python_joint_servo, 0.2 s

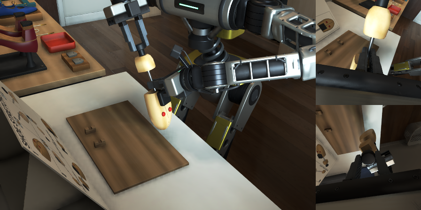R joints 148 15 -129 105 -19 50 151, 364 24 1031, -3 40 -92, -98 19 11, 32. L joints 93 68 -108 125 144 -27 109, 361 73 925, 8 -91 -41, -100 -9 0, 7. Torso joints 324. Base. Camera 1029 693 1418, -63 -57 -53, -67 74 0
right.servo_j([2.576, 0.266, -2.256, 1.838, -0.335, 0.866, 2.638])
right.gripper.move(0.032)
left.servo_j([1.618, 1.184, -1.880, 2.190, 2.520, -0.478, 1.897])
left.gripper.move(0.007)
torso.move(0.324)
base.move(0.000, 0.000, 0.000)

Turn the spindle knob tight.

right.servo_j([2.576, 0.266, -2.256, 1.838, -0.335, 0.866, 2.639])
right.gripper.move(0.046)
left.servo_j([1.619, 1.185, -1.880, 2.191, 2.521, -0.479, 1.899])
left.gripper.move(0.000)
